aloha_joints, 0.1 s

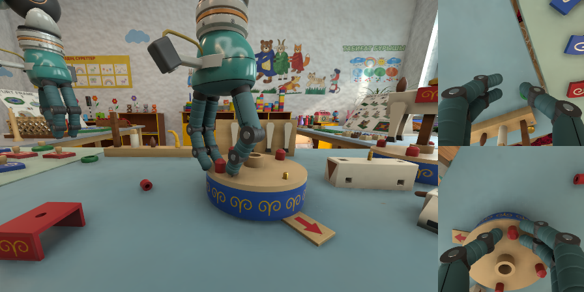R joints 135 41 -84 115 103 -80 53, 382 29 64, 0 0 -100, 65 76 0, 22, tips 0 -20 145, 12 19 147, -12 19 147. L joints 140 103 -104 111 -76 84 103, 470 382 93, 1 0 -100, 36 93 0, 23, tips 0 20 146, 12 -19 146, -12 -19 147. Torso joints 298. Base. Head 6 12. Camera 178 10 128, 97 11 -21, 11 -99 0
[2.442, 1.789, -1.822, 1.935, -1.318, 1.473, 1.799, 0.18, 0.000, 0.020, 0.146, 0.012, -0.019, 0.146, -0.012, -0.019, 0.147, 2.353, 0.709, -1.474, 2.001, 1.790, -1.403, 0.917, 0.17, 0.000, -0.020, 0.145, 0.012, 0.019, 0.147, -0.012, 0.019, 0.147, 0.298, 0.000, 0.000, 0.000, 0.111, 0.209]

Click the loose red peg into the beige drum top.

[2.442, 1.789, -1.823, 1.935, -1.318, 1.473, 1.799, 0.18, 0.000, 0.020, 0.146, 0.012, -0.019, 0.147, -0.012, -0.020, 0.147, 2.354, 0.708, -1.475, 2.002, 1.791, -1.403, 0.918, 0.06, 0.000, -0.010, 0.142, 0.012, 0.010, 0.145, -0.012, 0.011, 0.145, 0.298, 0.000, 0.000, 0.000, 0.110, 0.209]
